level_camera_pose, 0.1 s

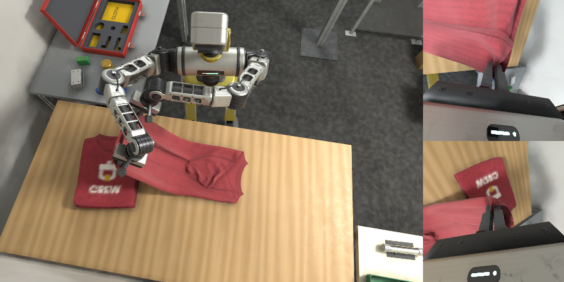R -337 1024 309, -56 83 -5, -82 -54 18, 5. L -301 1024 522, -56 83 -5, -82 -54 18, 7. Base. Camera 2104, 1 93 37, 100 -1 0
R416756327444583495418446518005 L425756380444583495418446518007 B500500500

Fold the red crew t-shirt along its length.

R416756327444583495418446518004 L425756380444583495418446518008
